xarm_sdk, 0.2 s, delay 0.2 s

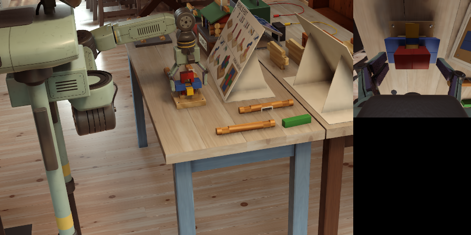R 579 367 76, 0 0 -100, 100 -1 0, 106. Base. Camera 227 -1412 852, 15 88 -45, 98 -20 -7
arm.set_servo_cartesian([578.6, 367.0, 75.9, 179.8, -0.2, 89.6])
arm.set_gripper_position(752)
base.move(0.0, 0.0, 0.0)

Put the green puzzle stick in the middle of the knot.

arm.set_servo_cartesian([611.7, 336.5, 109.4, 179.3, -0.6, 95.7])
base.move(0.0, 0.1, 0.0)
